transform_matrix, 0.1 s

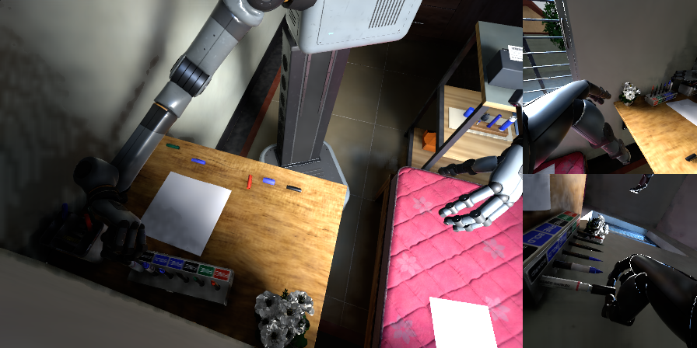R 487 -629 158, 93 -26 -27, 34 89 30, 4, tips 17 31 108, 25 59 109, 6 44 69, -13 41 61. L 522 45 265, -21 -60 -77, -83 52 -18, 96, tips 17 13 122, 29 -106 123, 6 -107 125, -18 -107 121. Base. Camera 686 -356 754, -50 10 -86, 21 98 -1
right matrix: -0.165 0.340 0.926 0.487 0.373 0.890 -0.260 -0.629 -0.913 0.303 -0.273 0.158; gripper: 0.004; thumb: 0.017 0.031 0.108; index: 0.025 0.059 0.109; middle: 0.006 0.044 0.069; ring: -0.013 0.041 0.061
left matrix: -0.515 -0.832 -0.206 0.522 -0.606 0.523 -0.599 0.045 0.607 -0.184 -0.774 0.265; gripper: 0.096; thumb: 0.017 0.013 0.122; index: 0.029 -0.106 0.123; middle: 0.006 -0.107 0.125; ring: -0.018 -0.107 0.121
base: 0.000 0.000 0.000

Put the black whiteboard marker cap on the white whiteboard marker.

right matrix: -0.169 0.342 0.925 0.487 0.372 0.891 -0.261 -0.629 -0.913 0.300 -0.277 0.148; gripper: 0.000; thumb: 0.018 0.034 0.107; index: 0.025 0.056 0.107; middle: 0.006 0.044 0.068
left matrix: -0.513 -0.833 -0.207 0.522 -0.606 0.523 -0.599 0.045 0.607 -0.182 -0.773 0.265
